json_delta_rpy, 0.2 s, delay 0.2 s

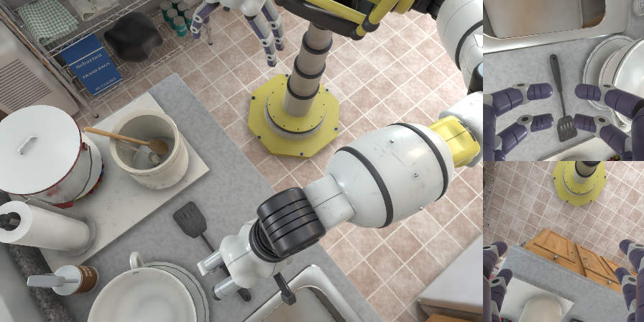R 449 -129 228, 0 0 -100, -12 99 0, 202, tips 29 -117 235, 29 116 235, -29 116 235, -29 -116 235. L 978 186 157, 29 -12 -95, 80 -51 31, 34, tips 29 30 210, 29 -30 211, -29 -29 211, -29 30 211. Camera 985 199 999, -28 -16 -95, -50 86 0

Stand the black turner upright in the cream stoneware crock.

{"right": {"position": {"x": 0.0, "y": -0.1, "z": 0.0}}, "left": {"position": {"x": 9.9, "y": 2.4, "z": -32.0}, "rotation": {"roll": 0.0, "pitch": 1.8, "yaw": 2.1}}}
